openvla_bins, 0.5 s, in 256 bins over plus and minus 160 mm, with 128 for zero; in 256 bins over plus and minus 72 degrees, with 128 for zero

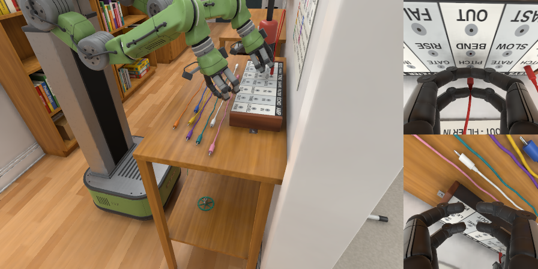R 80 -118 714, 47 74 48, -35 -34 87, 16, tips 18 -16 130, 18 16 131, -18 16 130, -18 -16 131. L 248 -246 857, 60 71 38, 27 -62 73, 0, tips 18 4 131, 18 -5 131, -18 -8 130, -18 8 131. Base. Camera 1183, -4 -79 -61

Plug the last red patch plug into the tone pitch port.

128 128 128 128 128 128 33 128 128 128 128 128 128 128 128 128 128 128 128 128 134 132 128 128 128 0 128 128 128 128 128 128 128 128 128 128 128 128 128 128 128
